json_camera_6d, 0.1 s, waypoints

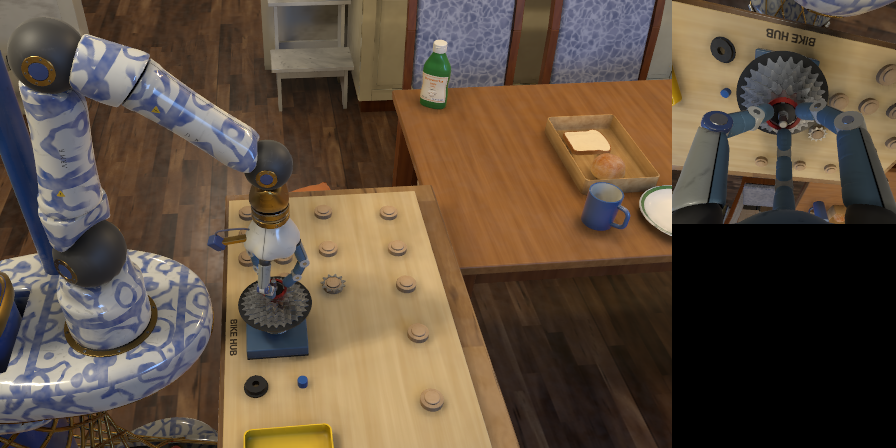R -106 101 1167, -2 75 66, 25 -64 73, 28, tips 0 -21 146, 20 12 146, -19 11 146. Base. Camera 995, 1 -75 -66
{"arm": {"position": [-0.106, 0.101, 1.167], "rotation": [-0.969, -0.177, 0.171, 0.245, -0.639, 0.729], "gripper": 0.028, "thumb": [0.000, -0.021, 0.146], "index": [0.020, 0.012, 0.146], "middle": [-0.019, 0.011, 0.146]}, "base": [0.000, 0.000, 0.000]}

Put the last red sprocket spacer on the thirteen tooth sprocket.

{"arm": {"position": [-0.105, 0.104, 1.169], "rotation": [-0.972, -0.168, 0.167, 0.236, -0.640, 0.731], "gripper": 0.014, "thumb": [0.000, -0.013, 0.143], "index": [0.010, 0.006, 0.141], "middle": [-0.009, 0.005, 0.141]}, "base": [0.000, 0.000, -0.001]}
